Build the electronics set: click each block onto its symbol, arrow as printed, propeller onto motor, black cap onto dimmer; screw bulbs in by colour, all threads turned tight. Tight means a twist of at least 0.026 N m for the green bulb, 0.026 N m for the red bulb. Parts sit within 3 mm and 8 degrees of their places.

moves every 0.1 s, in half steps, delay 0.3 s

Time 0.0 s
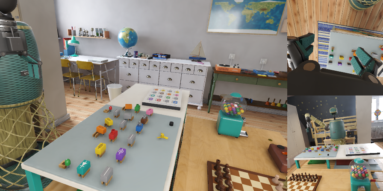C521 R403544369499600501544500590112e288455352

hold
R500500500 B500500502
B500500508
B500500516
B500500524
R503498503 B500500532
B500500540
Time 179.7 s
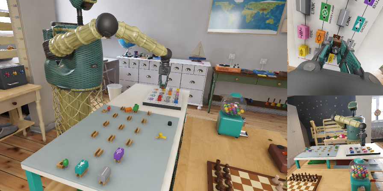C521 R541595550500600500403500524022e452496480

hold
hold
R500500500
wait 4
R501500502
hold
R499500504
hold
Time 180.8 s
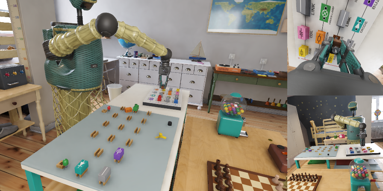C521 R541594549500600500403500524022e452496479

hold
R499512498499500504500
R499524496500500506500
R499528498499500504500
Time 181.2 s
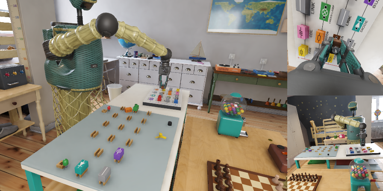C521 R541595550500600500403500524022e452496480

R500524500e506518500
R500522500
R499524498
R499530498
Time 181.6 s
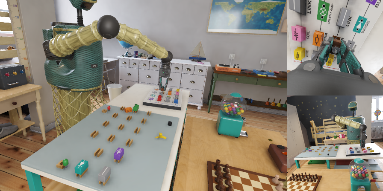C521 R541599549497600500403497524022e453498481

R500536500
R501538502
R500548500e507528496
R500550500
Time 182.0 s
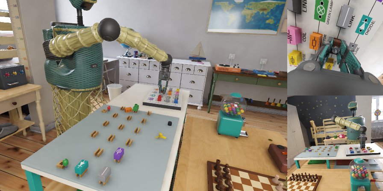C521 R541604549496600500403497524022e454501481

R501548502
R501530502
R501514502
R501510502
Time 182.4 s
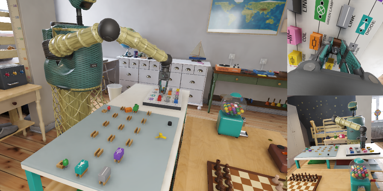C521 R541604549497600499403497524022e455502481

hold
hold
R501502502
R500494500
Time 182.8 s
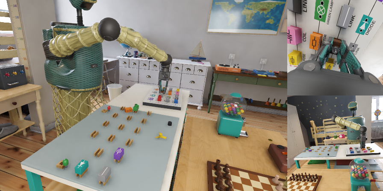C521 R541604549497600499403497524022e455501481

hold
hold
hold
R500494500501500502516
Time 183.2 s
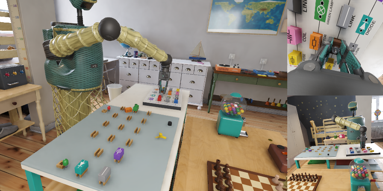C521 R541604549497600499403497524022e455501481

hold
hold
hold
hold
R501502502
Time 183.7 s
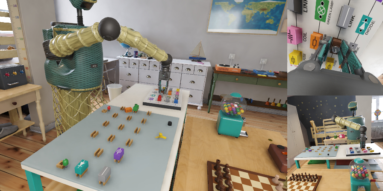C521 R541603549497600500403497524039e455500481

hold
hold
hold
R498482501e494494495
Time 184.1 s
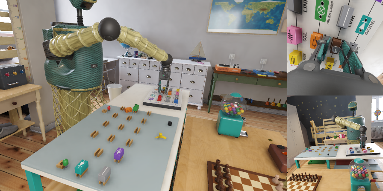C521 R541604549496600500403496524038e455501481

R497462497e489484491
R486442477e471468474
R470434453500500500497e455458458
R456450428500502500500e441462439
R448474409e435474428
